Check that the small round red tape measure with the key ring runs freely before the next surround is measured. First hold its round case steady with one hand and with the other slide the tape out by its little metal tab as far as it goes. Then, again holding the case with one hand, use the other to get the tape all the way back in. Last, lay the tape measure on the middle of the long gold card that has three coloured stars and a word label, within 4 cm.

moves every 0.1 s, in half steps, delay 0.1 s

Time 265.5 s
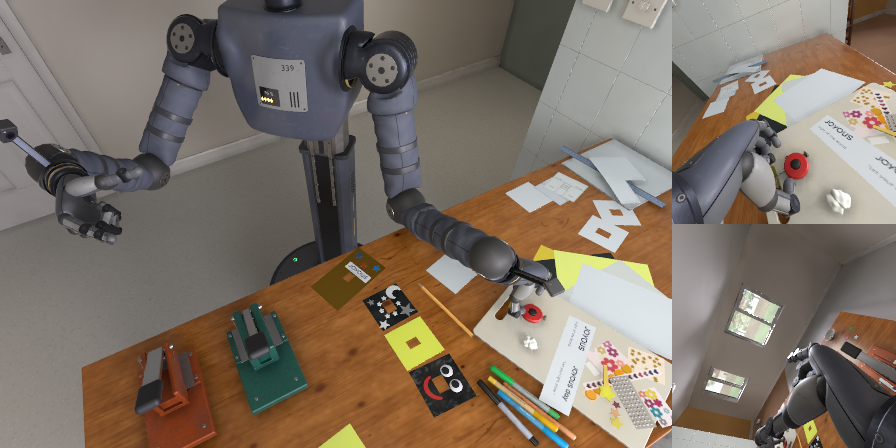C548 R419596352599487489492519402072t515488623i515605624m506543574r490540566l479539560e377654441 L593684355519595475423499436032t516485608i516421608m506456574r490460566l479461559e536672418

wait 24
L503500499
L505502498
L509504500500498500500e511498501
L509506500
L507508499
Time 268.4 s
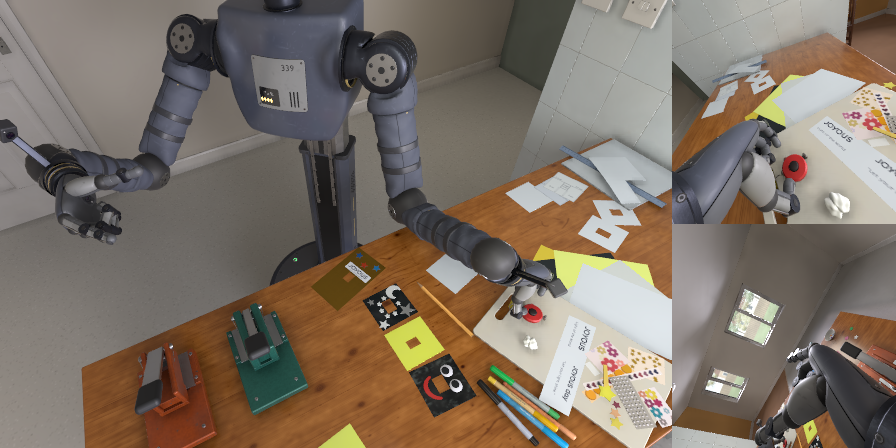C548 R419596352599487489492519402072t515488623i515605624m506543574r490540566l479539560e377654441 L594684354519595476424499435032t516485608i516421608m506456574r490460566l479461559e537672418

L504510500
L500510500
L499510502
L499510502
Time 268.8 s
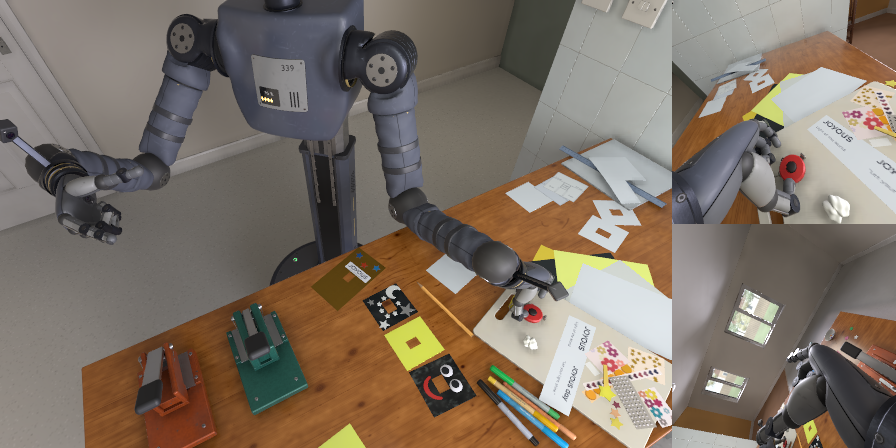C548 R419596352599487489492519402072t515488623i515605624m506543574r490540566l479539560e377654441 L595686354519595476424499435032t516485608i516421608m506456574r490460566l479461559e537672418

L500512500
L500512500
L500512500
L500510500
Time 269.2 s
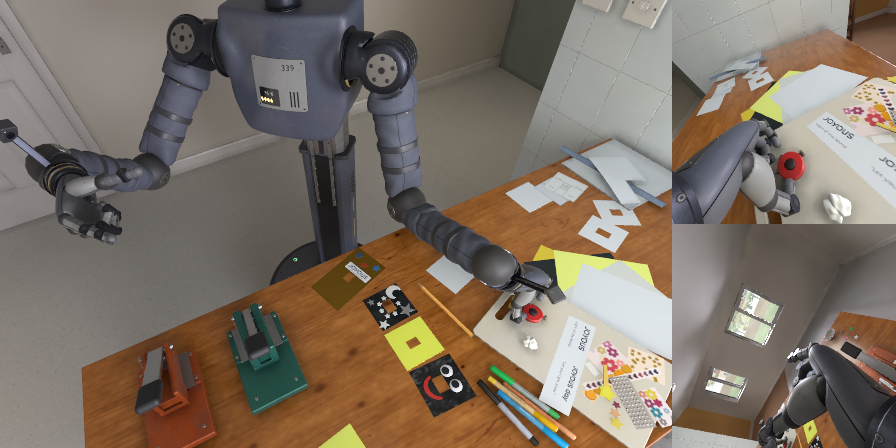C548 R419596352599487489492519402072t515488623i515605624m506543574r490540566l479539560e377654441 L595689354519595476424499435032t516485608i516421608m506456574r490460566l479461559e537672419

L500510500
L500512500
L500500500
hold
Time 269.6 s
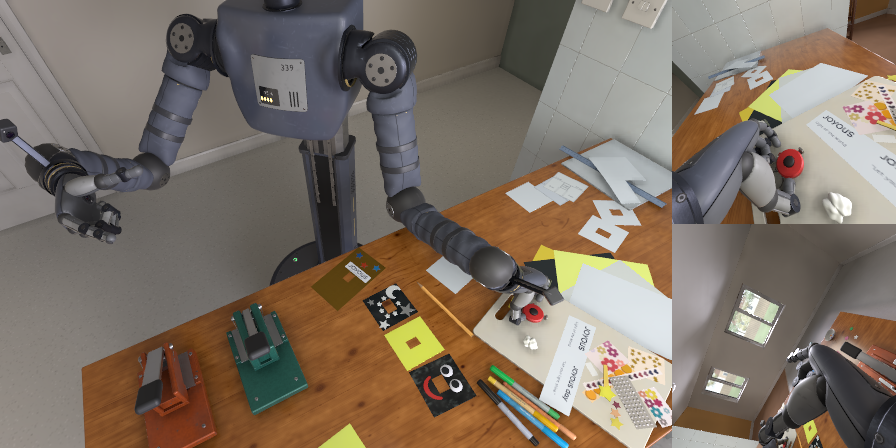C548 R419596353599487489492519402072t515488623i515605624m506543574r490540566l479539560e377654441 L595690354519595475424499435032t516485608i516421608m506456574r490460566l479461559e536672419

hold
hold
hold
Lt500499500
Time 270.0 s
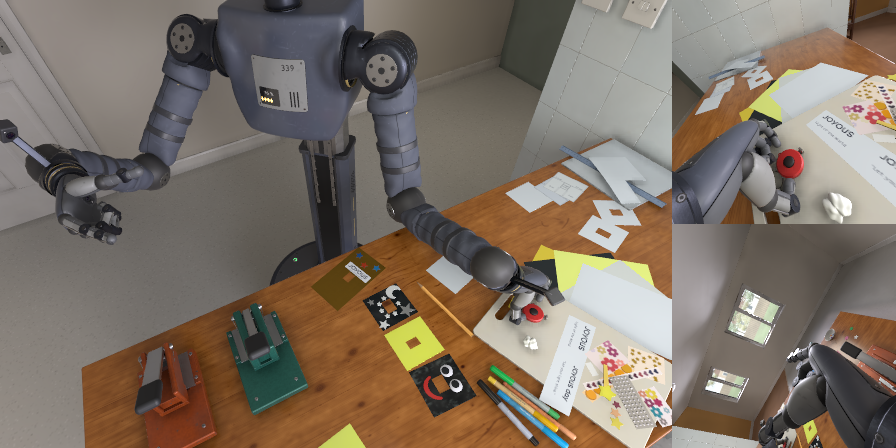C548 R419596352599487489492519402072t515488623i515605624m506543574r490540566l479539560e377654441 L595690354519595476424499435032t516485608i516421608m506456574r490460566l479461559e536672419

hold
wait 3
Li499500500
L501504503
L501510503499500502500t500501500
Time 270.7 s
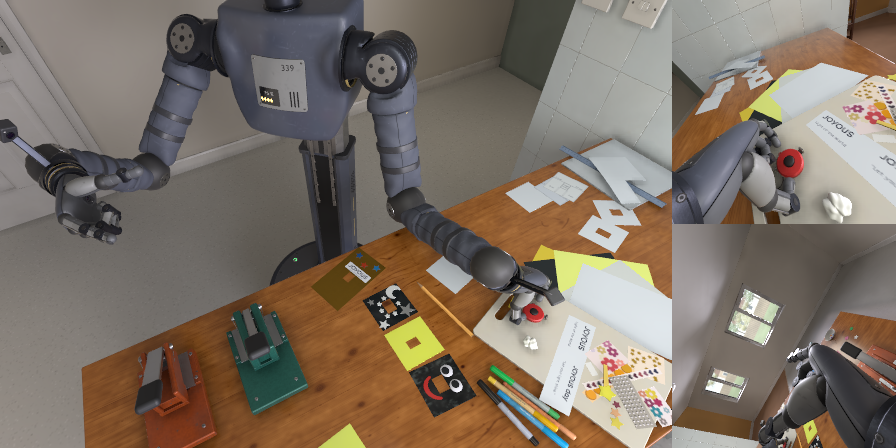C548 R419596352599487489492519402072t515488623i515605624m506543574r490540566l479539560e377654441 L595690354519595476424499435031t516485608i516421608m506456574r490460566l479461559e536672419

L499514502
L500500500500500500500
L500500500502500501500
hold
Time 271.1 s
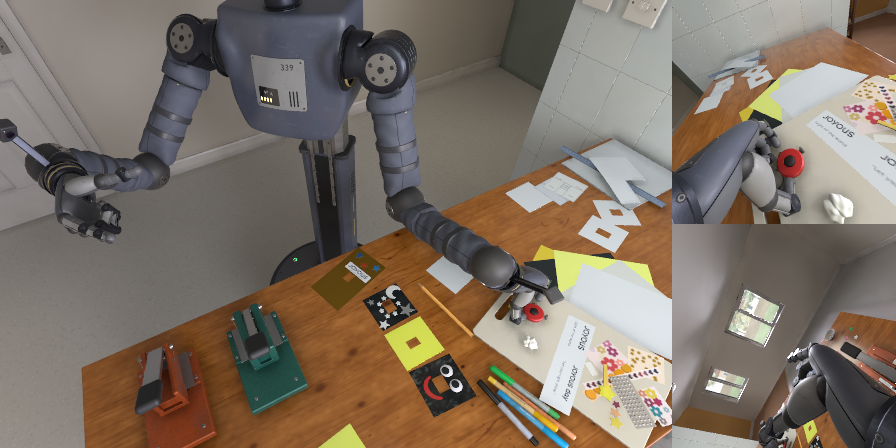C548 R419596353599487489492519402072t515488623i515605624m506543574r490540566l479539560e377654441 L595690355519595475424498435031t516485608i516422608m506456574r490460566l479461559e536672420

hold
hold
hold
Lt500499500
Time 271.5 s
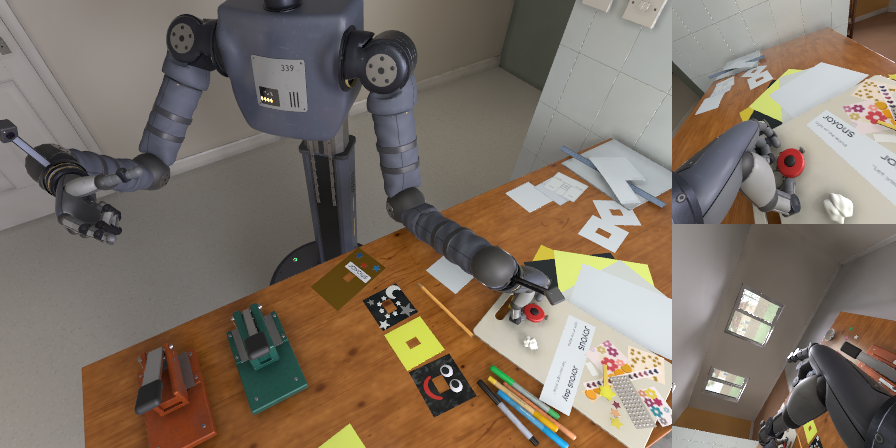C548 R419596353599487489492519402072t515488623i515605624m506543574r490540566l479539560e377654441 L595690354519595476424498435032t516485608i516421608m506456574r490460566l479461559e536672419

Li500499501
hold
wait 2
Lt500501500i499499501
hold
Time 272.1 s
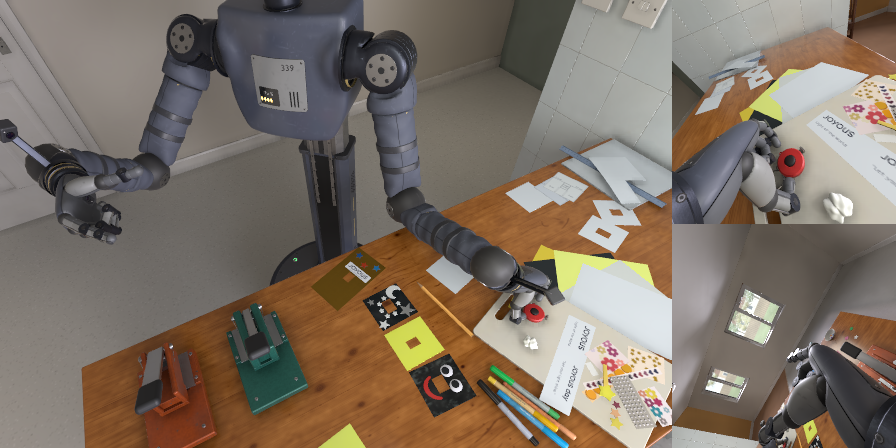C548 R419596353599487489492519402072t515488623i515605624m506543574r490540566l479539560e377654441 L595690354519595476424498435031t516484608i516421608m506456574r490460566l479461559e536672419

hold
hold
hold
hold
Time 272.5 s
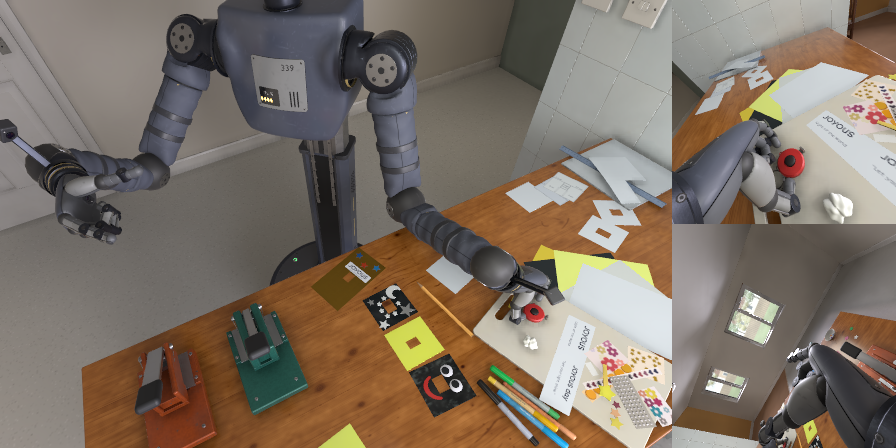C548 R419596353599487489492519402072t515488623i515605624m506543574r490540566l479539560e377654441 L595690354519595476424499435032t516485608i516421608m506456574r490460566l479461559e536672419

hold
hold
hold
hold
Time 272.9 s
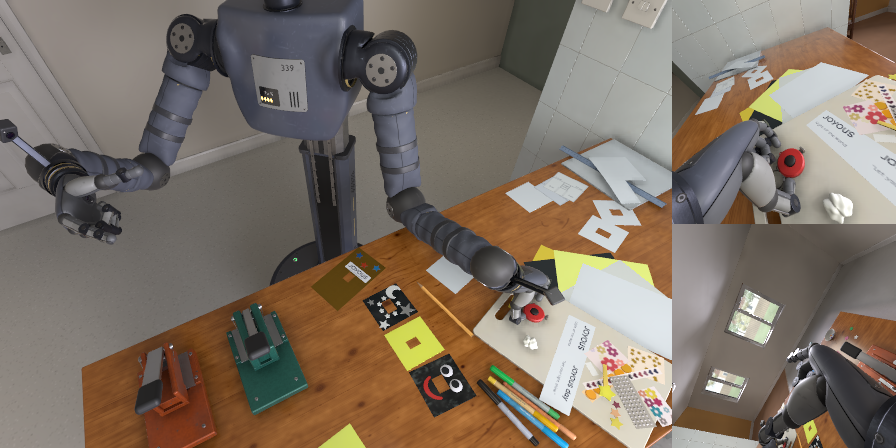C548 R419596353599487489492519402072t515488623i515605624m506543574r490540566l479539560e377654441 L595690354519595476424499435032t516485608i516421608m506456574r490460566l479461559e536672419

hold
Li499498501
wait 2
L505502504
L510500507t500497499i500501500
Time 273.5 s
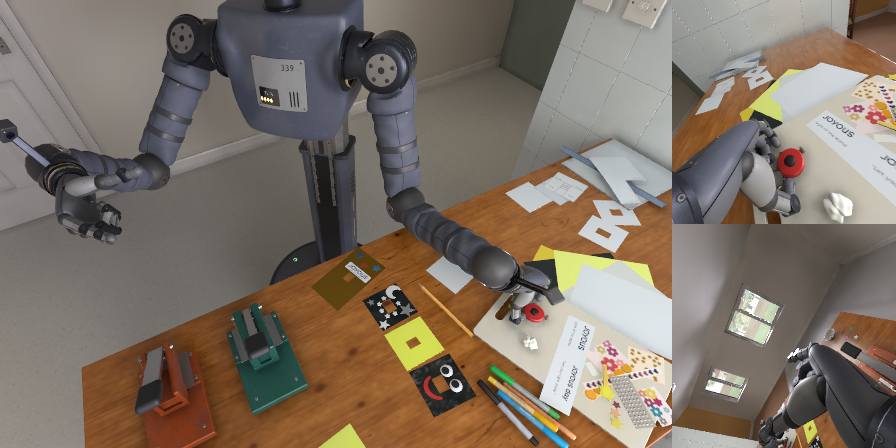C548 R419596353599487489492519402072t515488623i515605624m506543574r490540566l479539560e377654441 L595690354519595476424499435032t516485608i516421608m506456574r490460566l479461559e536672419

L510502507t501495499i501504500
L505504503i501504499
Lt501494499i501504499
Li500505500
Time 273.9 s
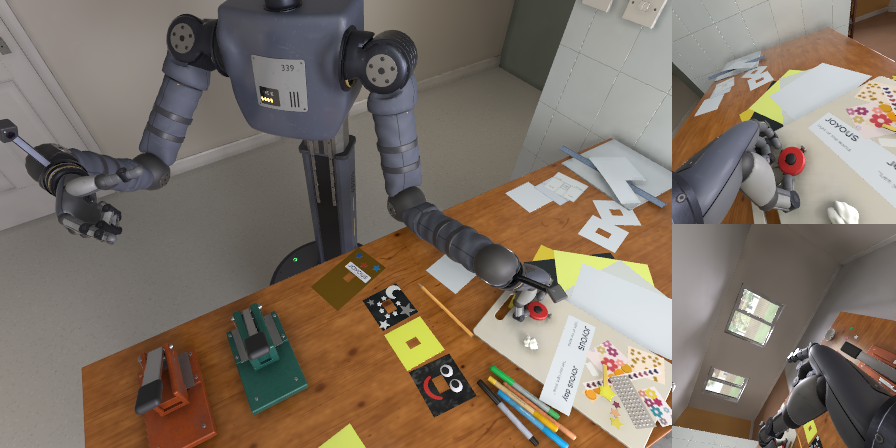C548 R419596353599487489492519402072t515488623i515605624m506543574r490540566l479539560e377654441 L596690356519595476424498435026t517481607i517425608m506456574r490460566l479461559e537672420

hold
Lt499501500i500501500
L500498500t499499499i500503498m500500499r500499499l500500499
L500494500t500498499i501504499m500500497r500499498l500500498
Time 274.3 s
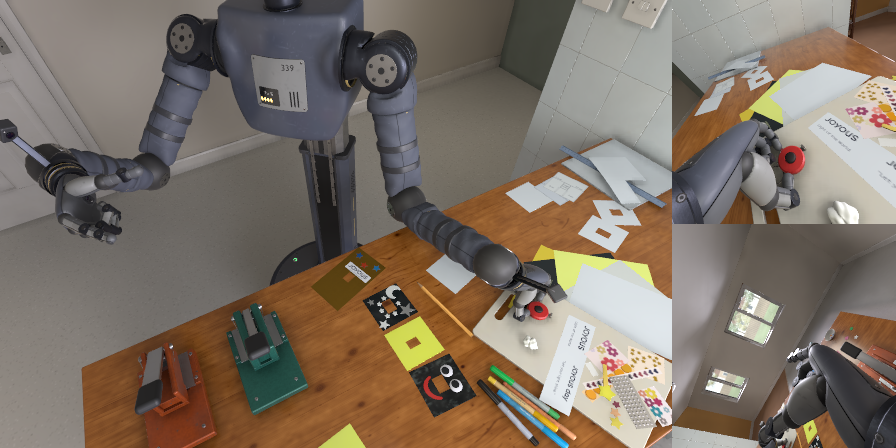C548 R419596353599487489492519402072t515488623i515605624m506543574r490540566l479539560e377654441 L596690356519595476424498435023t516480607i517427608m506456574r490460566l479461559e537672420

L500486500t501496499i501505499r500500497
L500482500t501495499i501505499m500500497r500500497l501500497
L500480500t500495499i500504499m500500497r500500497
L500480500t500501501i500500501m500501503r500500502l500500502
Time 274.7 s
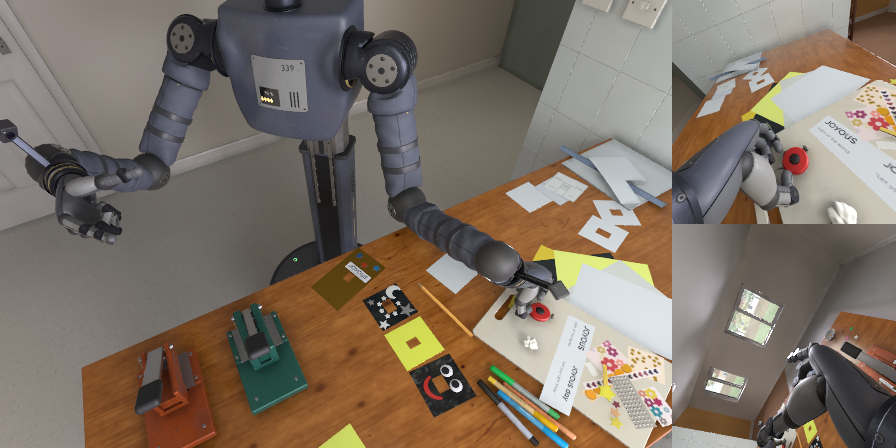C548 R419596352599487489492519402072t515488623i515605624m506543574r490540566l479539560e377654441 L596687356519595475424498435017t517476605i518432606m506456570r490460562l479461556e537672419

L500486500t500498501i500503502m500501505r500500504l500500504
Li500503502m500500504
Lt500496500i500504500
Lt501496500i501505500
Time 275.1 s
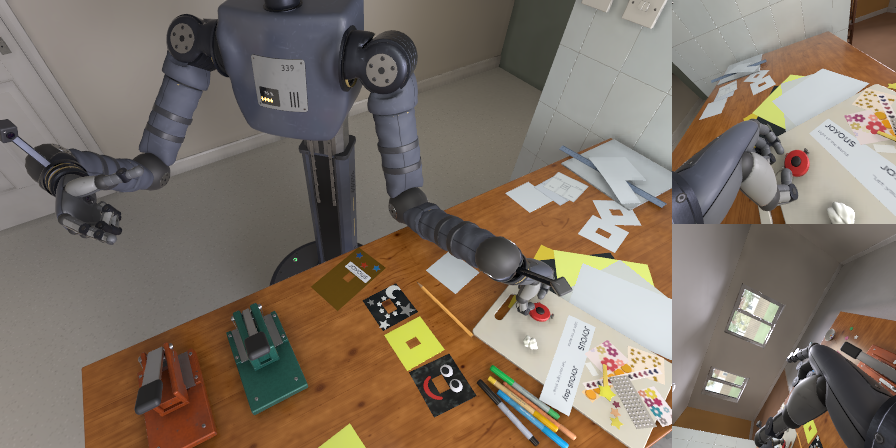C548 R419596352599487489492519402072t515488623i515605624m506543574r490540566l479539560e377654441 L596685355519595475424498435012t517473606i517435608m506457574r490460566l479461560e537672418

Lt501496500i501505500
Li500505500
Lt500497500i500505500
Lt499502500i499495500
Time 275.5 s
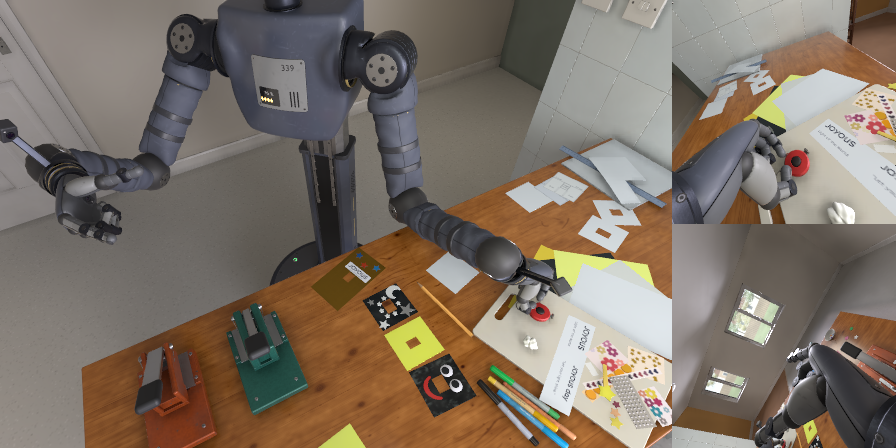C548 R419596352599487489492519402072t515488623i515605624m506543574r490540566l479539560e377654441 L596685356519595475424498435005t518469606i518441608m506456574r490460566l479461560e537672418

Lt499511501i498484500
L500498500t498515502i498483500
L500492500i498486500
L500484500t498507500
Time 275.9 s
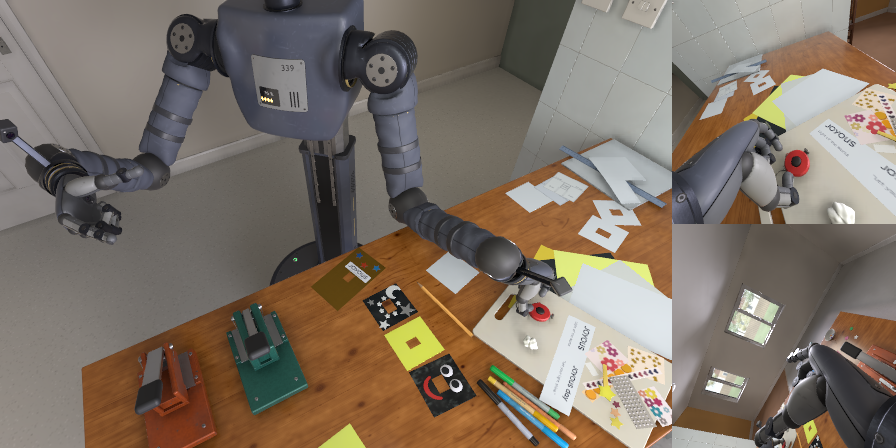C548 R419596352599487489492519402072t515488623i515605624m506543574r490540566l479539560e377654441 L596685356519595476424498435024t516480608i516426608m506456574r490460566l479461560e537672418

L500482500
L500484500t500502500
L500490500t501501500
hold
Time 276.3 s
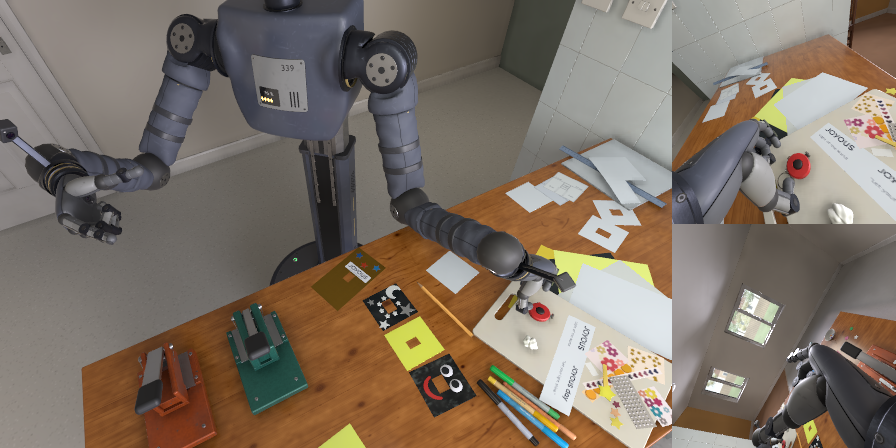C548 R419596352599487489492519402072t515488623i515605624m506543574r490540566l479539560e377654441 L596681356519595476424498435031t515485608i516421608m506456574r490460566l479461560e538671417

hold
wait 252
L502504496
L503506495
L503508493e492500494
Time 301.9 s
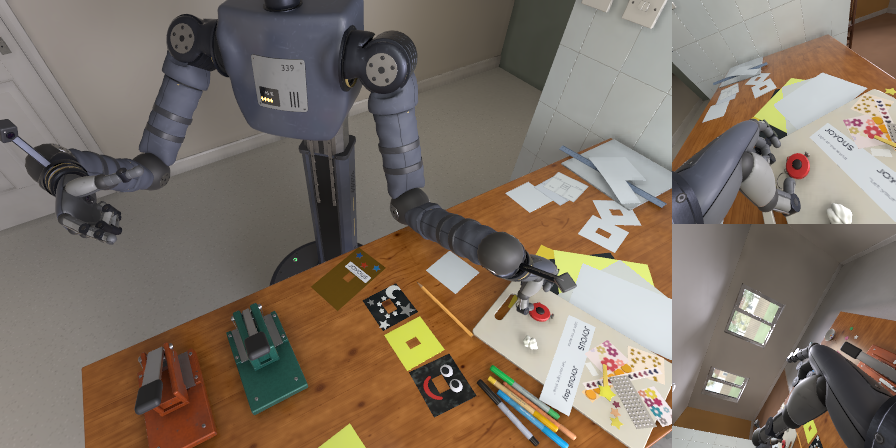C548 R419596352599487489492519402072t515488623i515605624m506543574r490540566l479539560e377654441 L596682355519595476424498435031t516485608i516421608m506456574r490460566l479461560e538671417

L505508494e490500493
L503508493
L503506493
L505508494498502499500
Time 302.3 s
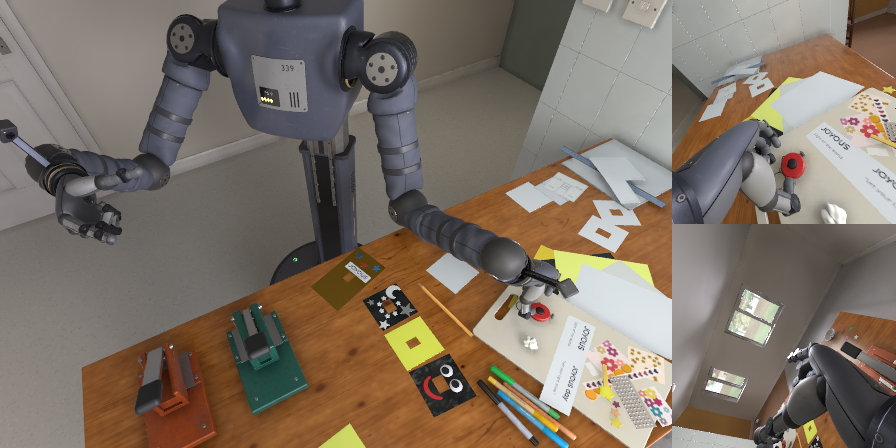C548 R419596352599487489492519402072t515488623i515605624m506543574r490540566l479539560e377654441 L597683353519595476424498435031t516485608i516421608m506456574r490460566l479461560e537671415

L505508494
L505508494
L503508495
L501510498
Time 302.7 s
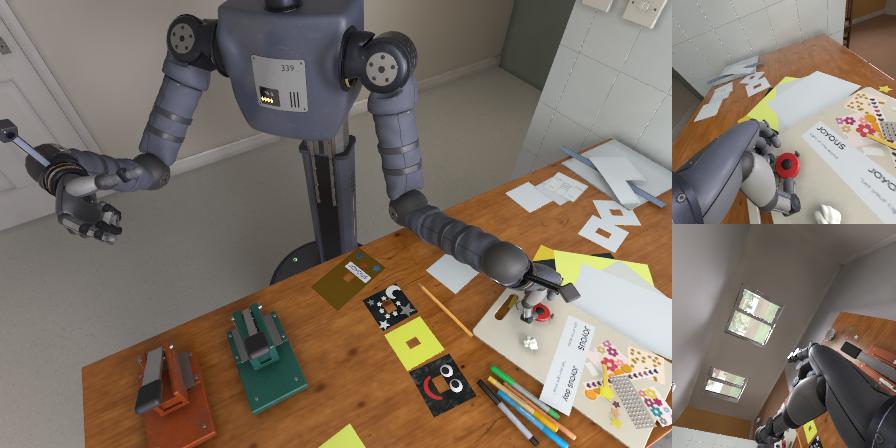C548 R419596352599487489492519402072t515488623i515605624m506543574r490540566l479539560e377654441 L598685352519595475423498436031t516485608i516421608m506456574r490460566l479461560e537671415

L500512500
L499512502
L499510502
L500510500
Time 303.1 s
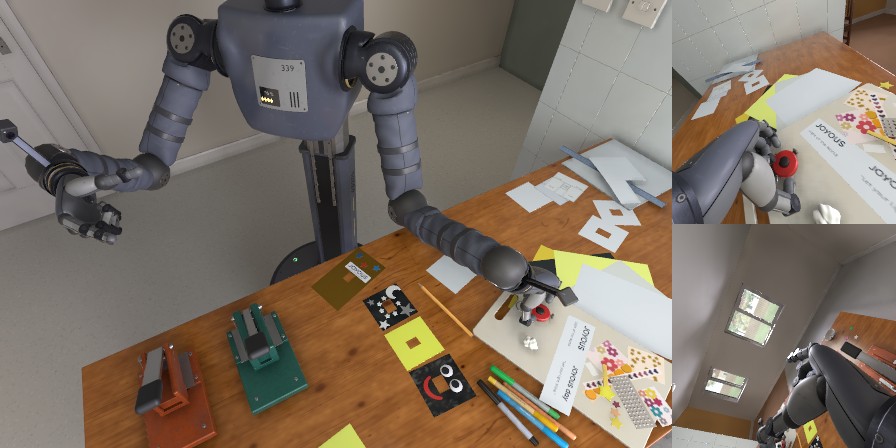C548 R419596352599487489492519402072t515488623i515605624m506543574r490540566l479539560e377654441 L598688352519595475423498436031t516485608i516421608m506456574r490460566l479461560e537671416

L500512500
L500512500
L500510500
L500510500
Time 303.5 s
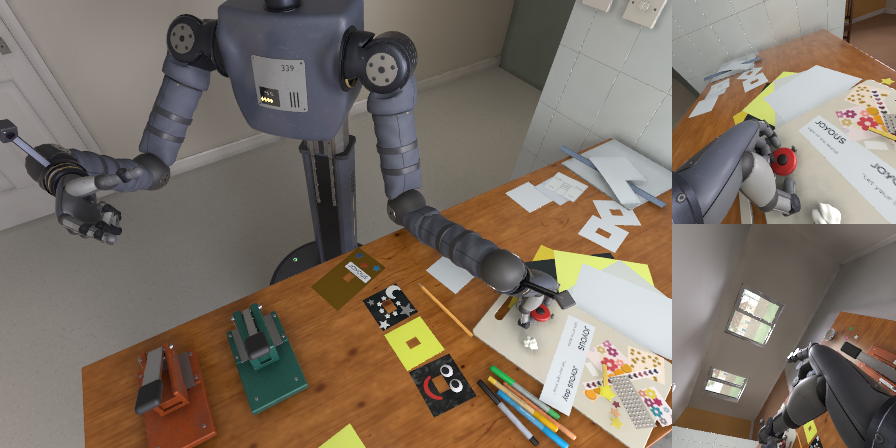C548 R419596352599487489492519402072t515488623i515605624m506543574r490540566l479539560e377654441 L598690352519595475423498436031t516485608i516421608m506456574r490460566l479461560e536671416

L500514500
L500500500
Lt499500500
Li500499501
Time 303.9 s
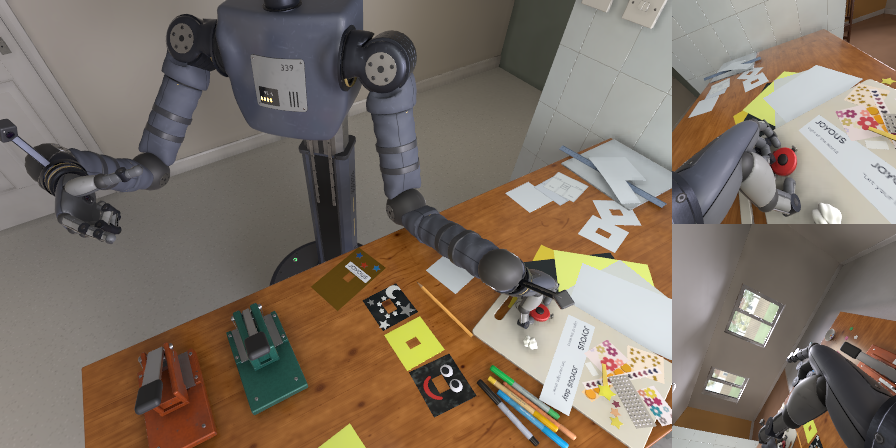C548 R419596353599487489492519402072t515488623i515605624m506543574r490540566l479539560e377654441 L598690352519595475423498436031t516485608i516421608m506456574r490460566l479461560e536671416

hold
hold
hold
hold
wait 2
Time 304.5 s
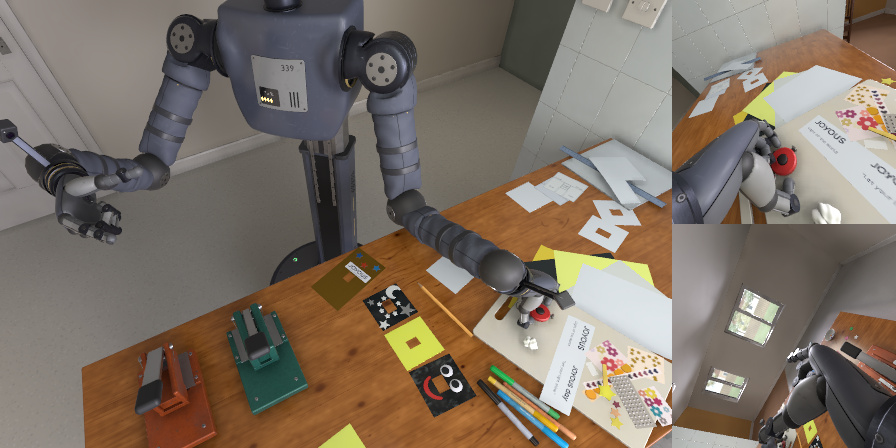C548 R419596353599487489492519402072t515488623i515605624m506543574r490540566l479539560e377654441 L598690352519595475423498436031t515485607i516421608m506456574r490460566l479461560e536671416

hold
Li499499501
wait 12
Lt501495499i501504499
L503504499502500501500
Li501504499
Lt501496500i501505500
